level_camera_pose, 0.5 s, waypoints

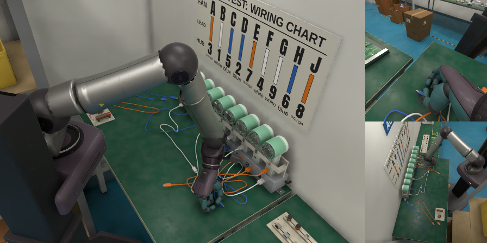R 124 897 601, 41 89 -20, -71 17 -69, 0, tips 18 37 104, 18 60 107, 6 44 75, -10 40 66, -22 39 59. Base. Camera 901, 1 66 75, 100 -1 0
R531724400541589480429517431000t500500500i500500500m500500500r500500500l500500500 B500500500

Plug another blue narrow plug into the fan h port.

R532725401541589480429517431009t498491505r500500501l501500501
